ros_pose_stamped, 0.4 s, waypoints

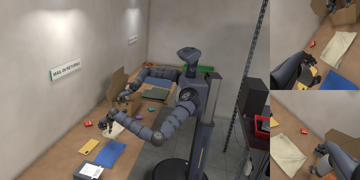R 546 -29 973, 2 0 -100, 99 -13 2, 40, tips 15 19 124, 21 75 125, 4 74 125, -12 75 121, -27 76 110. L 610 250 913, 2 -1 -100, -72 69 -2, 41, tips 14 -19 124, 21 -75 125, 4 -75 126, -13 -75 122, -28 -77 109. Base. Camera 305 1367 1742, 10 -91 -41, -99 -12 3
right_pose: {position: {x: 0.5465, y: -0.0291, z: 0.9731}, orientation: {x: 0.752, y: 0.659, z: 0.006, w: 0.008}}
right_gripper: {position: 0.0401}
right_thumb: {thumb_x: 0.0149, thumb_y: 0.0193, thumb_z: 0.1241}
right_index: {index_x: 0.0207, index_y: 0.0746, index_z: 0.1252}
right_middle: {middle_x: 0.0041, middle_y: 0.0743, middle_z: 0.1254}
right_ring: {ring_x: -0.0124, ring_y: 0.0750, ring_z: 0.1215}
right_little: {little_x: -0.0273, little_y: 0.0763, little_z: 0.1096}
left_pose: {position: {x: 0.6099, y: 0.2502, z: 0.9133}, orientation: {x: -0.391, y: 0.920, z: -0.009, w: 0.006}}
left_gripper: {position: 0.0409}
left_thumb: {thumb_x: 0.0145, thumb_y: -0.0189, thumb_z: 0.1242}
left_index: {index_x: 0.0207, index_y: -0.0748, index_z: 0.1255}
left_middle: {middle_x: 0.0040, middle_y: -0.0748, middle_z: 0.1256}
left_ring: {ring_x: -0.0126, ring_y: -0.0753, ring_z: 0.1220}
left_little: {little_x: -0.0277, little_y: -0.0766, little_z: 0.1088}
base: {forward: 0.0000, left: 0.0000, turn_left: 0.000}

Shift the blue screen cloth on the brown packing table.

right_pose: {position: {x: 0.5465, y: -0.0293, z: 0.9730}, orientation: {x: 0.752, y: 0.659, z: 0.006, w: 0.008}}
right_gripper: {position: 0.0404}
right_thumb: {thumb_x: 0.0150, thumb_y: 0.0198, thumb_z: 0.1243}
right_middle: {middle_x: 0.0041, middle_y: 0.0743, middle_z: 0.1253}
right_ring: {ring_x: -0.0124, ring_y: 0.0751, ring_z: 0.1215}
right_little: {little_x: -0.0272, little_y: 0.0765, little_z: 0.1096}
left_pose: {position: {x: 0.5941, y: 0.2843, z: 0.8924}, orientation: {x: -0.229, y: 0.973, z: -0.010, w: 0.002}}
left_gripper: {position: 0.0406}
left_thumb: {thumb_x: 0.0155, thumb_y: -0.0179, thumb_z: 0.1242}
left_index: {index_x: 0.0207, index_y: -0.0758, index_z: 0.1255}
left_middle: {middle_x: 0.0040, middle_y: -0.0759, middle_z: 0.1256}
left_ring: {ring_x: -0.0126, ring_y: -0.0754, ring_z: 0.1220}
left_little: {little_x: -0.0276, little_y: -0.0768, little_z: 0.1088}
